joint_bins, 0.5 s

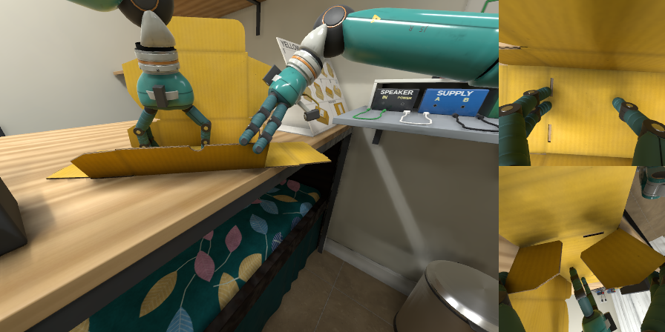R joints 76 50 -42 93 -83 72 56, 535 -48 883, -1 65 -76, -99 9 9, 126, tips 0 -101 126, 12 103 128, -12 97 133. L joints 111 51 -88 97 -100 73 -15, 563 95 860, 26 3 -97, 3 -100 -2, 90, tips 0 54 145, 12 -52 147, -12 -53 147. Torso joints 415. Base. Head -7 25. Camera 190 -12 979, 90 -11 -42, -12 -99 0

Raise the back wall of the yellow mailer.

130 127 128 125 129 129 127 255 128 128 128 128 128 128 128 127 128 128 128 128 128 128 128 128 198 128 128 128 128 128 128 128 128 128 128 128 128 128 128 128
